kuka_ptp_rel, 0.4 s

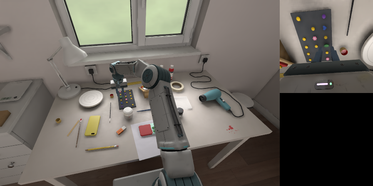R joints 6 60 38 64 -36 67 31, 700 143 790, 0 0 -100, -1 100 0, 27. Torso joints 403. Base. Head -11 42. Camera 5 134 1421, 72 -14 -67, -20 -98 0

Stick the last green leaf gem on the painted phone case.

PTP_REL {A1 0.76, A2 0.87, A3 0.71, A4 1.78, A5 -1.60, A6 -1.71, A7 0.96}
SET_torso({t1 1.0})
